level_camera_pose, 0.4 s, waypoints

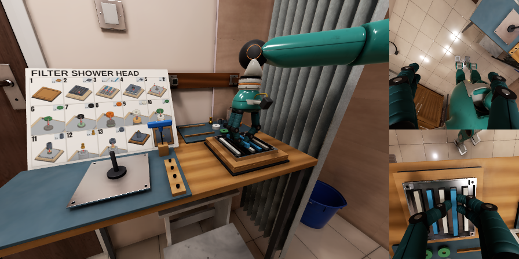R 147 189 382, -3 99 -12, -95 -6 -31, 6, tips 0 -12 145, 12 11 147, -12 11 147. L -298 -138 -91, 0 100 0, 62 0 78, 126, tips 0 75 145, 12 -74 147, -12 -74 147. Base. Head -52 22. Camera 251, 0 37 93, 100 0 0
R537547346497599488405494469006t500500500i500500500m500500500 L425465227500600500562500578126t500500500i500500500m500500500 B500500500 E500500

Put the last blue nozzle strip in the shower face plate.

R537548346498599488405494469000t500506497i500494498m500494498 L426465227
